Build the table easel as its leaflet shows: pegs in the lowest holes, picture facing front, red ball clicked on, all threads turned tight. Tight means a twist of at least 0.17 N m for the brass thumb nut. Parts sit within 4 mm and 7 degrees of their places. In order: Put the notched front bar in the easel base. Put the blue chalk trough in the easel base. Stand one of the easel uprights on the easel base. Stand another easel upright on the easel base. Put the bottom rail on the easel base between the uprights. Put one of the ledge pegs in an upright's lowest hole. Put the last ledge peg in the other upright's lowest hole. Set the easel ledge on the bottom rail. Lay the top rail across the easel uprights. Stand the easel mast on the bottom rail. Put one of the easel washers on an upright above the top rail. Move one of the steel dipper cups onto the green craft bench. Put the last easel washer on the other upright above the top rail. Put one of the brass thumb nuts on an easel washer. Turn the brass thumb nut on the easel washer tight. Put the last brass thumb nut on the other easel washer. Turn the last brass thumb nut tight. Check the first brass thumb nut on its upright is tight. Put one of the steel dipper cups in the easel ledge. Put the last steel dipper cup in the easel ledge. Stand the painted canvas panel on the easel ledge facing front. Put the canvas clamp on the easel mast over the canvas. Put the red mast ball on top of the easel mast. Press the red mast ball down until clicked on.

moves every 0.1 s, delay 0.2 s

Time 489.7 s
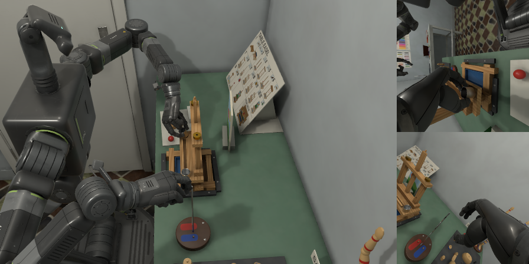C545 R485677373538591519580458542046t515516624i524577625m506577625r490540566l479539559e394681310 L485721476555581479553486584022t514474624i524435625m507439625r490457556l478458551e436671571

L504502501499500511500
L503502500500500508500t502487497
L502501501500500504500t502488497
hold
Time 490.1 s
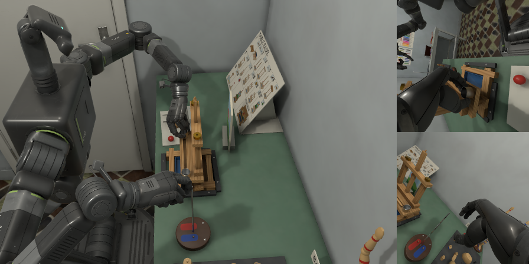C545 R485677373538591519580458542046t515516624i524577625m506577625r490540566l479539559e394681310 L487723476540589478554496584022t514474624i524435625m507439625r490457556l478458551e440672569

Lt502486497i498508498
L500500500t502488498i498507498
hold
Lt501494499i499504499m500502499
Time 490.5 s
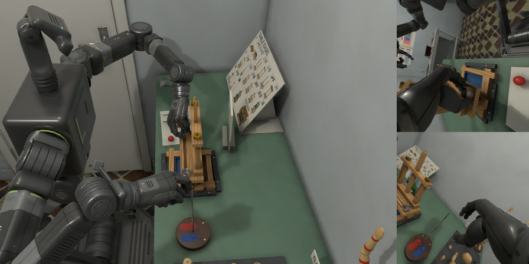C545 R485677373538591519580458542046t515516624i524577625m506577625r490540566l479539559e394681310 L487723476538590478554498584022t515474624i524435625m507439625r490457556l478458551e441673568

Lt500500499i501500500m500499500
Lt500501499i500499500
Li500498500m500498500
Lt500501500i500497500m500497500
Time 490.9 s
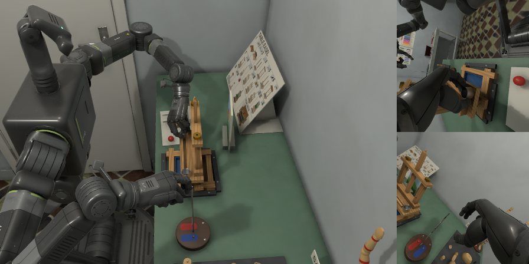C545 R485677373538591519580458542046t515516624i524577625m506577625r490540566l479539559e394681310 L487723476538590478554498584024t515477624i524435625m507439625r490457556l478458551e441673568

Lt500502500i500496500m500496500
Lt500503500i500494500m500495500
Lt500502500m501495501
Lt500499500i500494501m501495501
